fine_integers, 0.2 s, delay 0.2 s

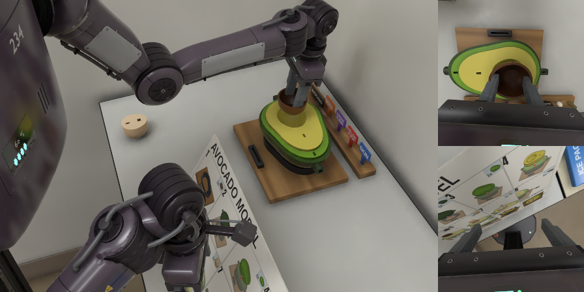R 317 -18 237, 8 0 -100, 0 -100 0, 110. L 463 518 157, -17 -4 -98, -34 94 2, 43. Base. Camera 425 -423 955, -11 69 -71, 99 10 -5
31721,-1765,23677,31378,-6,1335,11000,46288,51818,15709,5075,-29203,183,4329,0,0,0

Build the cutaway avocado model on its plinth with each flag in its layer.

31634,-1747,23705,31382,-6,1327,11000,46377,51656,14998,5240,-29143,484,5391,0,0,1
